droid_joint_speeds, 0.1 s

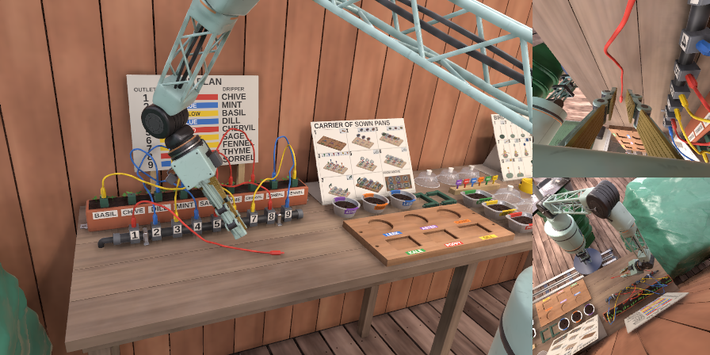R joints 60 61 84 -19 65 -30, 318 -688 84, -49 26 -83, -32 -94 -10, 24. Torso joints 266. Base. Camera 593 164 602, -35 -85 -38, -93 36 6

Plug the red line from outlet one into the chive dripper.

[-0.16, 0.25, -0.24, -0.38, 0.53, 0.24, 0.86, 0.000, 0.000, 0.000, 0.00]
